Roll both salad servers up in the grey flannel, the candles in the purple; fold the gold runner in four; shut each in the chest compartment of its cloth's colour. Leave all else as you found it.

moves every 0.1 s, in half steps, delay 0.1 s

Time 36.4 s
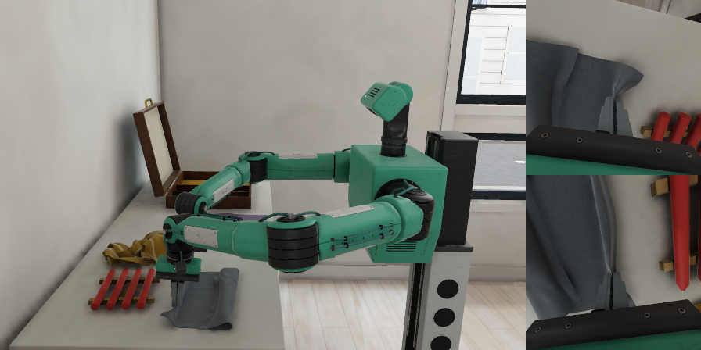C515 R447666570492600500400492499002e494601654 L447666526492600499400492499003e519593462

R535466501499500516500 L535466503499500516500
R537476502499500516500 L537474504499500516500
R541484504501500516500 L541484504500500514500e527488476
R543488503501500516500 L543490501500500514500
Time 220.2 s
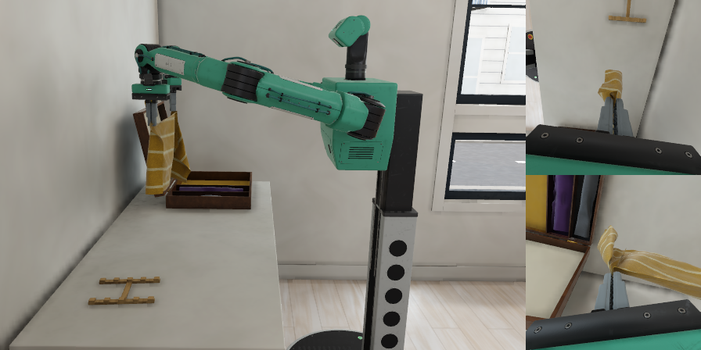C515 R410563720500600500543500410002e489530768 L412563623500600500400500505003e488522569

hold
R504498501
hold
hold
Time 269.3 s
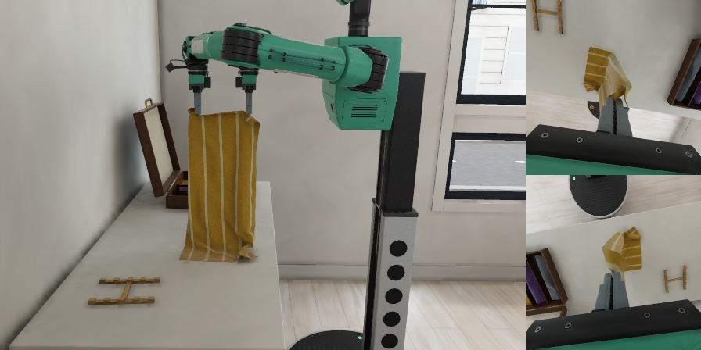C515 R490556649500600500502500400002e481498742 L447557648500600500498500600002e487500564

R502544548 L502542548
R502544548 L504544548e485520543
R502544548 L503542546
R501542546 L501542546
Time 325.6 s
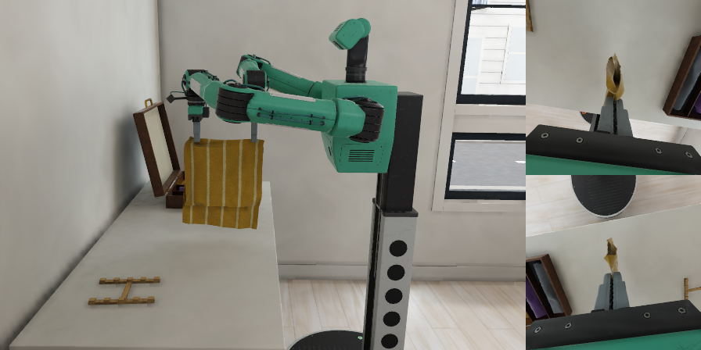C515 R494583664500600499501499400002e489519757 L443583664500600500499500600003e482537580

hold
hold
hold
hold
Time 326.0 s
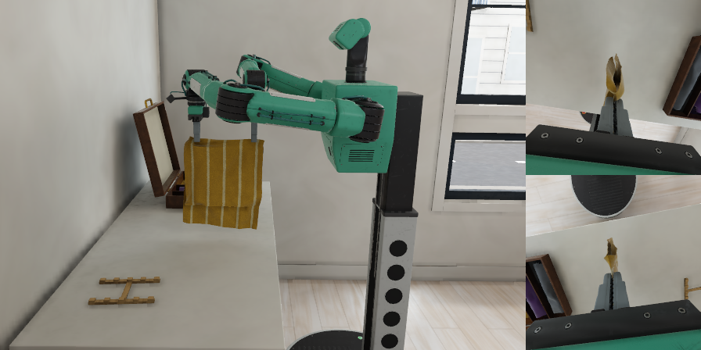C515 R494583664500600499501499400002e489519757 L443583664500600500499500600003e482537580

hold
R502498512 L504498512
R502496526 L504496526
R502496540 L502494540
R504496550 L502494550
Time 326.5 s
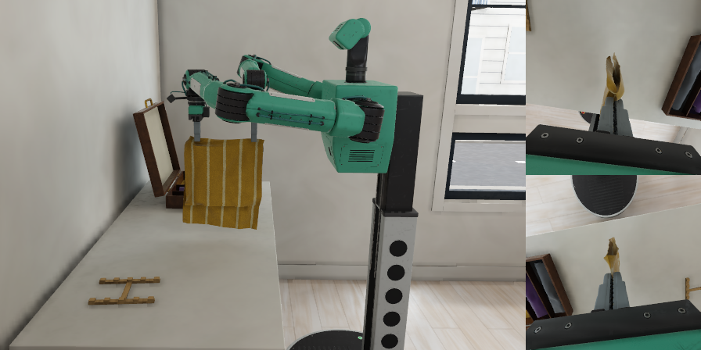C515 R494582667500600499501499400002e490519760 L443582667501600501499499600003e482537583

R503496554502500500500 L502496552498498502500
R502496552 L502496552
R502496548e526504549 L502496550
R502498548 L502496548
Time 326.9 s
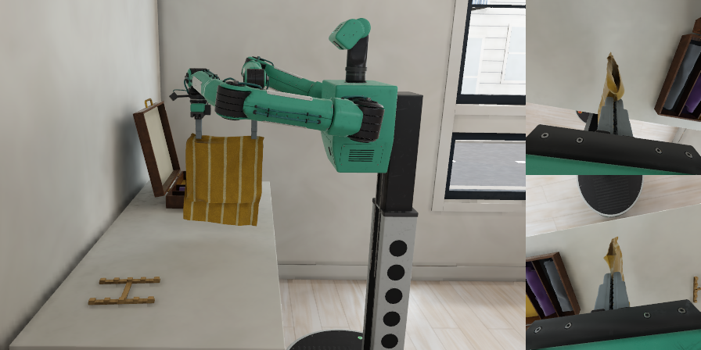C515 R494582678500600500501500400002e494521771 L443582678500600500498500600003e481537594

R502498550 L504498548e500494553
R504498550 L504498550
R502498550 L502498552
R502498550 L502498552
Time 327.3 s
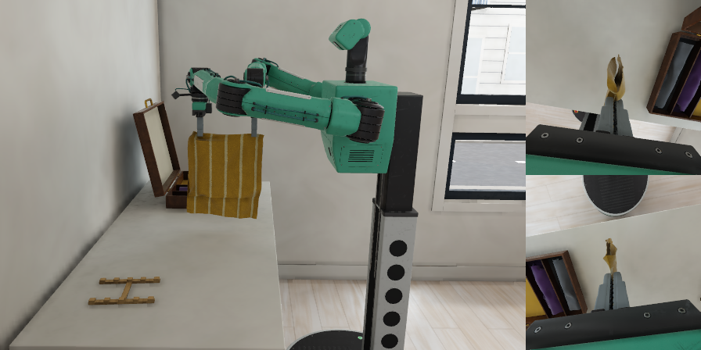C515 R494582690500600500501500400002e501523783 L443582690500600500498500600003e481536605

R503498556 L501500555
R501500561e545514554 L501500559
R501500561e547514551 L501500561
R503500556e544518546 L503500556
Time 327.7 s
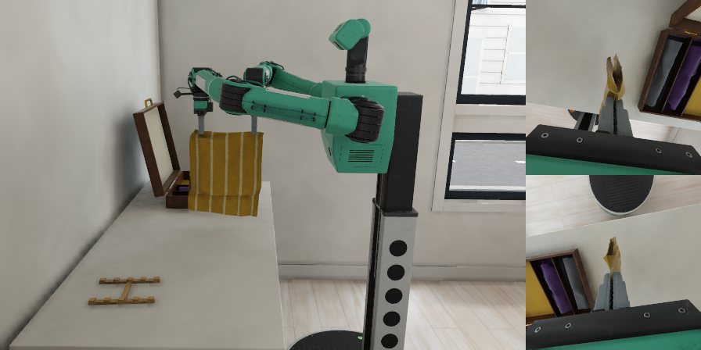C515 R493582703500600500501500400002e510526795 L442582703500600500498500600003e482536619

R503504542e534518535 L503502542
R502506526e522512521 L502506524
R502516500 L500516498
R502528475 L500528476
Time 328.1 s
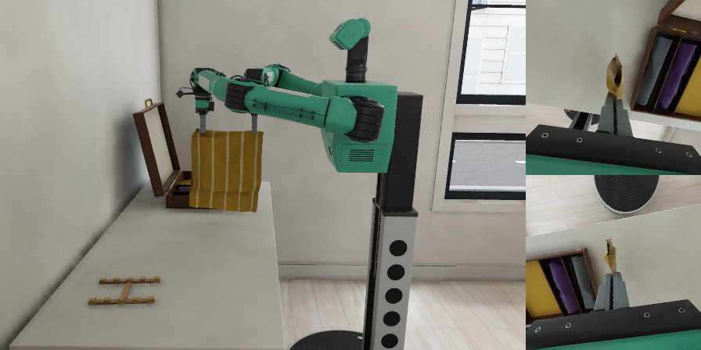C515 R494583713500600499501499400002e518529803 L442583713500600499498501600003e485537630

R500536462 L502538461
R501540457 L501540457
R504540461 L504538461
R505538465 L507536465e491518467
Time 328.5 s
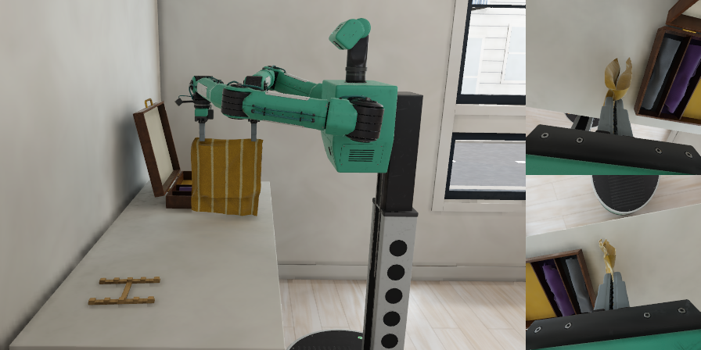C515 R493591706500600500501500400002e511531798 L442591706500600500498500600003e482541622

R505534465 L505534465e493512469
R504534461 L502534461
R502534459 L504534459
R502534459e468510463 L502534459
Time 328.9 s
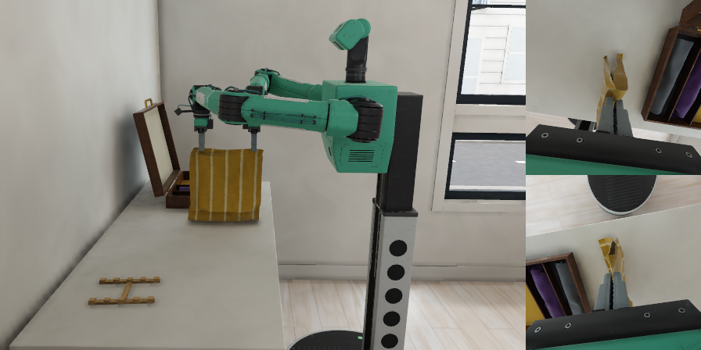C515 R494600699500600500501500400002e504534791 L443599699500600500498500600003e480545613

R504534461 L502534461
R504534461 L504534461
R504532461500500500500 L504534463
R503530465 L502530463
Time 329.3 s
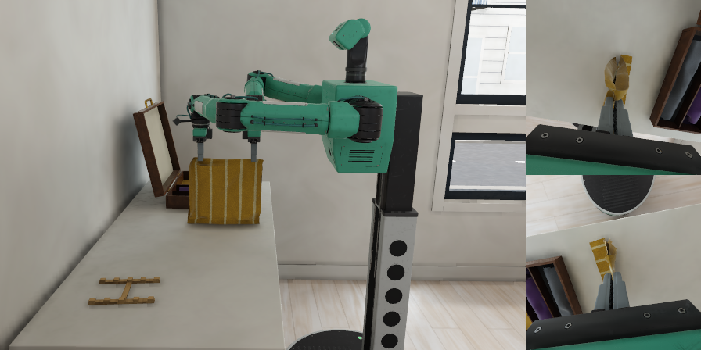C515 R494608690500600500502500400002e496537782 L443608690500600500498500600003e479549604

R502518477 L502518475
R503504491
hold
R504498499 L504496499
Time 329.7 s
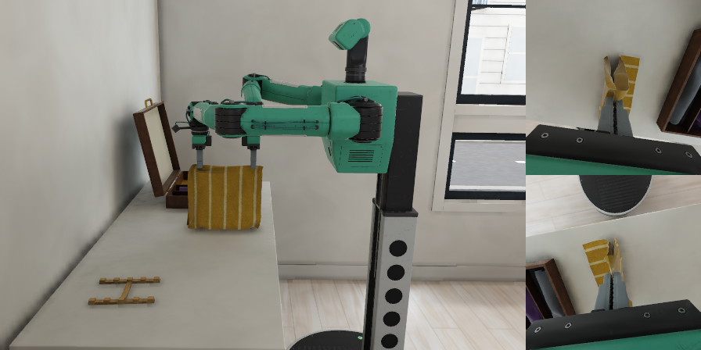C515 R494612686500600500501500400002e493539777 L443612685500600500498500600003e479552600

hold
hold
R501514482 L501514482
R503528465 L503528465
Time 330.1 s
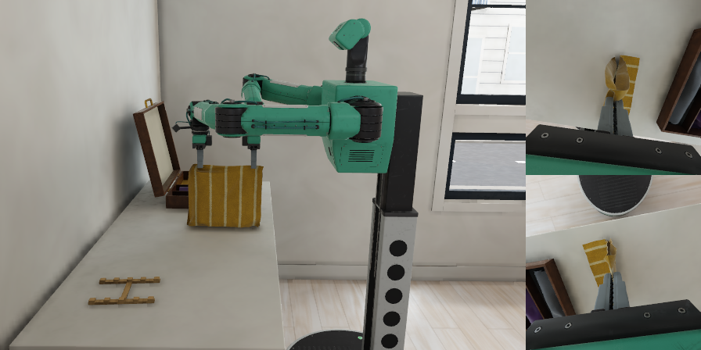C515 R494612686500600500501500400002e493539777 L443612686500600500498500600003e479552600

R501534457 L501534457
R504534459 L501532457
R504534461 L504534461e502514473
R504532461 L504532463
